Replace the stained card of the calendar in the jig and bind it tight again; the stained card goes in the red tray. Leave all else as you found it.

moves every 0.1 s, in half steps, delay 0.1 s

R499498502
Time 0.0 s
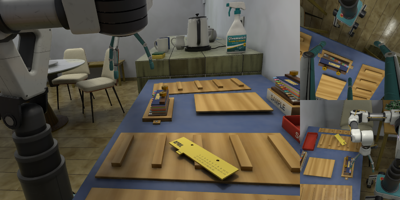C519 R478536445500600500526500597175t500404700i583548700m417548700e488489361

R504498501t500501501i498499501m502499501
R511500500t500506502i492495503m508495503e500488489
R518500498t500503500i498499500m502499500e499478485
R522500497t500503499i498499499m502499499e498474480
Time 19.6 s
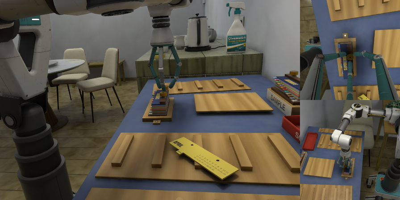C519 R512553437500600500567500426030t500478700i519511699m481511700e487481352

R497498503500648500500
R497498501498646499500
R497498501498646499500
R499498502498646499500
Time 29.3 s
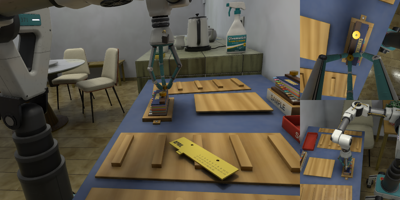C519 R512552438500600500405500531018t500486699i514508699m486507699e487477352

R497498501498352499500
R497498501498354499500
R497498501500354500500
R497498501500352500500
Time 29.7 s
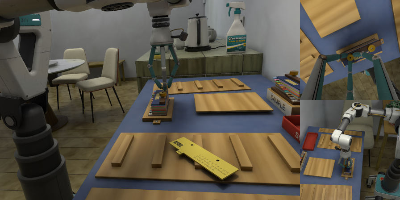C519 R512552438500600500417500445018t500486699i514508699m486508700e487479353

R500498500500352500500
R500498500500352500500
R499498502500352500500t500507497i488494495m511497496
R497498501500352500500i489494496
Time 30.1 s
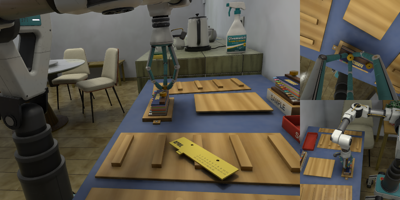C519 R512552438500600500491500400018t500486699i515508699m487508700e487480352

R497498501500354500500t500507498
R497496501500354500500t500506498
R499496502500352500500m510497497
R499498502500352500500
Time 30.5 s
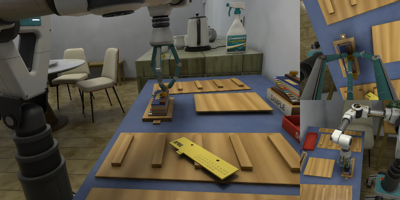C519 R512552438500600500572500430018t500486699i514508699m487508699e487481352

R499498502500352500500
R499498502500352500500
R499496502500352500500t500504499i493496497m507498498
R499496504500352500500t500501500i498499500m502500500
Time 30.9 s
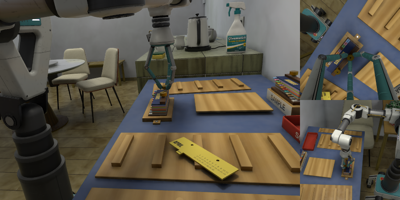C519 R512552438500600500599500513018t500486699i514508699m486508699e487482352

R499498504500368500500t500499500i501500500m499500500
R497498503500412500500t500499500i501500500m499501500
Rt500498500i502500500m499502500
Rt500497500i502501500m499502500
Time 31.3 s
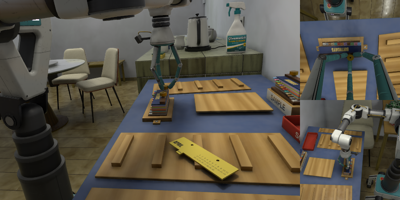C519 R512552438500600500561500579022t500484699i516509700m484509700e487483352

Rt500497500i503502500m498502500
Ri501501500
R499498502500514500500t500498500i501501500
R499498502500560500500t500498500m499500499
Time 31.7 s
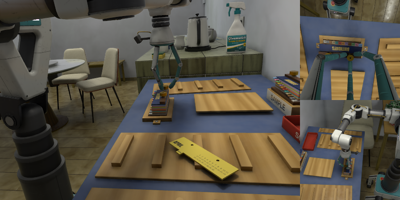C519 R512552438500600500557500582028t500481699i518510700m482511700e487483352

R499498502500606500500
R499498502500634500500m499500500
R499498502500644500500t500499500e499490502
R499498502500646500500
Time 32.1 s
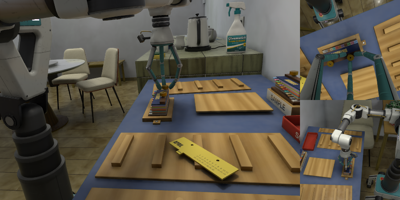C519 R512552438500600500590500544030t500479699i519511700m482511699e487483352

R499498502498648499500
R497500501500648500500
R499500504500648500500
R497498503500648500500
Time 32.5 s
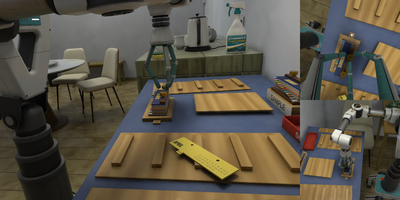C519 R512552438500600500591500458031t500478699i519511700m481511700e487481352

R499498504500648500500
R499498502500646500500
R499498502500646500500
R497498501500648500500
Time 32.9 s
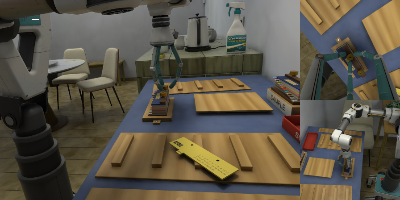C519 R512552438500600500523500403031t500478699i519511700m481511700e487480352

R497498501500648500500
R497500501498648499500
R499498502498646499500
R499498504500646500500
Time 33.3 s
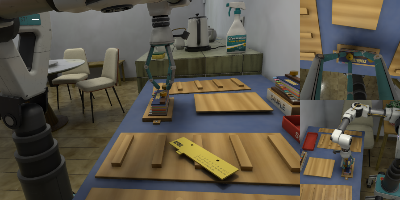C519 R512552438500600500438500421031t500478699i519511700m481511700e487479352

R499498504500648500500
R497498501500648500500
R499498502500648500500
R499498502500648500500e499486502
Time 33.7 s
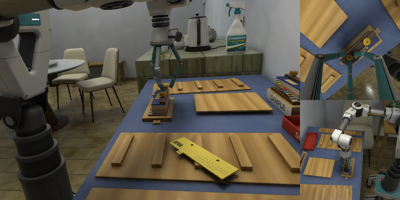C519 R512552438500600500400500499031t500478699i519511700m481511700e487478352

R499500502500648500500
R499498502500648500500
R497498503500646500500t500503501i496498500m504498500
R497498503500646500500t500504501i495497500m505497500
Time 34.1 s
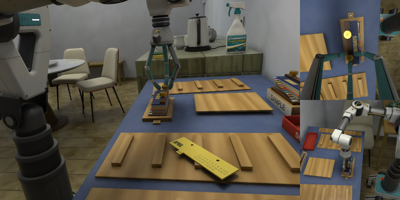C519 R512552438500600500437500578031t500478699i519511700m481511700e487475353

R497500501500632500500t500505500
R499498502500588500500t500506500i496497500m505497500
R499498502500542500500t500504498i495497498m505496498
Rt500507497i490495496m510493496
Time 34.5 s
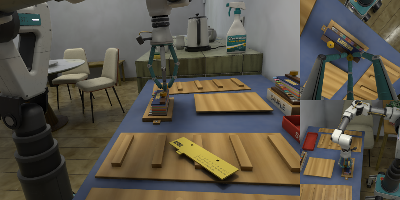C519 R512552438500600500509500600021t500484700i514508700m485510700e486473353

hold
Rm509495496
R497498501500486500500
R497498501500440500500m508495497
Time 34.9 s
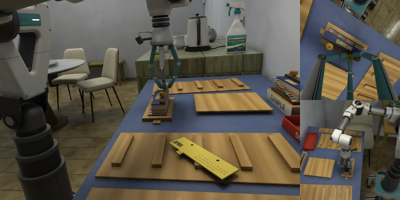C519 R512552438500600500515500599019t500485699i514507699m486508699e486473353

R497498501500394500500
R499498502500366500500
R499496502498356499500m510497497
R499496502498354499500
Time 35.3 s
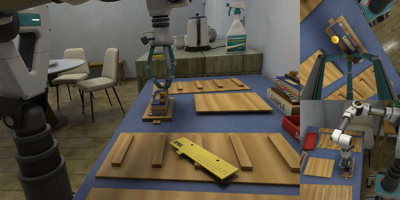C519 R512552438500600501465499594019t500485699i513508699m485507699e486475352

R499498504498352499500t500506498i491493496m512497496
R499498504500352500500t500507498i489492496m513496496
R499498502500352500500t500506498i491493496m512497496
R497496501500352500500i491494496m511497496
